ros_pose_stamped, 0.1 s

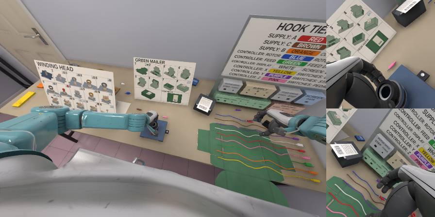R 419 -352 222, 0 0 -100, 100 0 0, 57, tips 15 11 124, 24 83 125, 6 83 125. L 383 149 82, 0 0 -100, -100 9 0, 42, tips 16 -19 124, 23 -77 125, 7 -76 125. Base. Head 14 55. Camera 105 18 667, 56 14 -82, 24 -97 0
right_pose: {position: {x: 0.4195, y: -0.3523, z: 0.2219}, orientation: {x: -0.706, y: -0.708, z: -0.002, w: 0.000}}
right_gripper: {position: 0.0574}
right_thumb: {thumb_x: 0.0145, thumb_y: 0.0109, thumb_z: 0.1242}
right_index: {index_x: 0.0240, index_y: 0.0833, index_z: 0.1251}
right_middle: {middle_x: 0.0063, middle_y: 0.0831, middle_z: 0.1250}
left_pose: {position: {x: 0.3832, y: 0.1486, z: 0.0815}, orientation: {x: 0.673, y: -0.740, z: -0.002, w: 0.000}}
left_gripper: {position: 0.0423}
left_thumb: {thumb_x: 0.0162, thumb_y: -0.0190, thumb_z: 0.1242}
left_index: {index_x: 0.0231, index_y: -0.0765, index_z: 0.1255}
left_middle: {middle_x: 0.0070, middle_y: -0.0761, middle_z: 0.1247}
base: {forward: 0.0000, left: 0.0000, turn_left: 0.000}
head: {pan: 0.244, tilt: 0.956}

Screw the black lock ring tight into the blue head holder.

right_pose: {position: {x: 0.4195, y: -0.3524, z: 0.2219}, orientation: {x: -0.706, y: -0.708, z: -0.002, w: 0.000}}
right_gripper: {position: 0.0577}
right_thumb: {thumb_x: 0.0147, thumb_y: 0.0106, thumb_z: 0.1242}
right_index: {index_x: 0.0239, index_y: 0.0840, index_z: 0.1255}
right_middle: {middle_x: 0.0063, middle_y: 0.0840, middle_z: 0.1250}
left_pose: {position: {x: 0.3825, y: 0.1482, z: 0.0810}, orientation: {x: 0.474, y: -0.880, z: -0.002, w: 0.000}}
left_gripper: {position: 0.0274}
left_thumb: {thumb_x: 0.0162, thumb_y: -0.0301, thumb_z: 0.1222}
left_index: {index_x: 0.0221, index_y: -0.0695, index_z: 0.1244}
left_middle: {middle_x: 0.0072, middle_y: -0.0711, middle_z: 0.1237}
base: {forward: 0.0000, left: 0.0001, turn_left: 0.000}
